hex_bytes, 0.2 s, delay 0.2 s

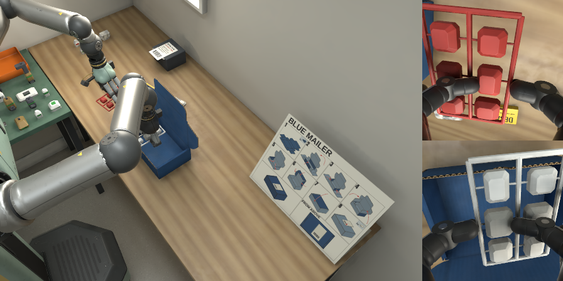R -226 1059 805, -9 99 11, -61 -14 78, 29, tips 0 -23 129, 23 78 145, 0 24 131, -23 79 145. L -400 1063 1025, 10 99 -9, -74 14 66, 27, tips 0 25 128, 23 -89 140, 0 -20 131, -23 -78 145. Base. Camera 1200, 0 80 60, 100 0 0

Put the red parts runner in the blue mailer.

7307DC8AC800800800E1F8008008008008008008008008008008008008047FF7FD800800800E70800800800800800800800800800800800800800800800
